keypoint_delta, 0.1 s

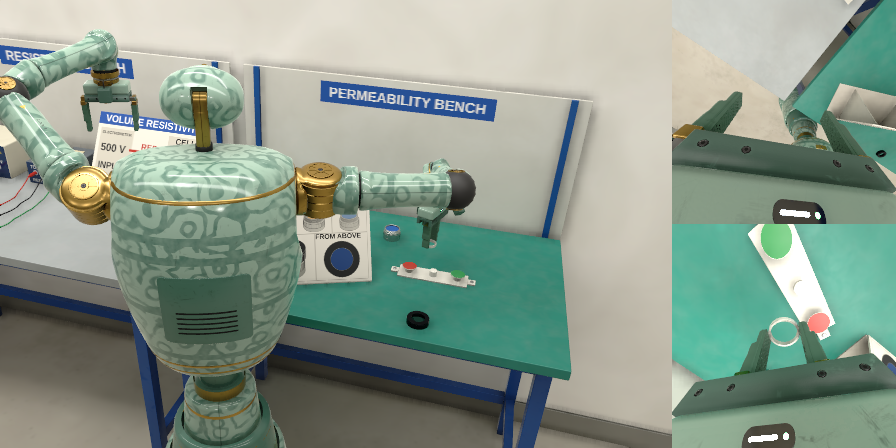R 302 885 1533, 0 100 -1, -57 -1 -82, 41. L -582 577 1568, 0 100 0, 99 0 12, 110. Base. Camera 976, 2 48 88, 100 -3 0

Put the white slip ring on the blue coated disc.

R475497545499501497506501506 L500500500500500500500500500 B500500500
